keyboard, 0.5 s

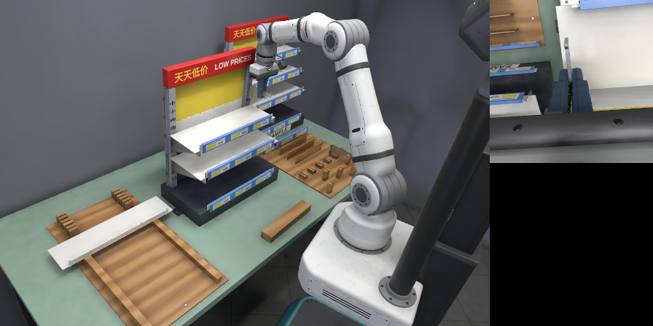R 108 593 1319, 0 100 1, -70 0 -72, 2. Base. Camera 937, 5 57 82, 100 -8 0

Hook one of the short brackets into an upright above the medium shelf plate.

> z21
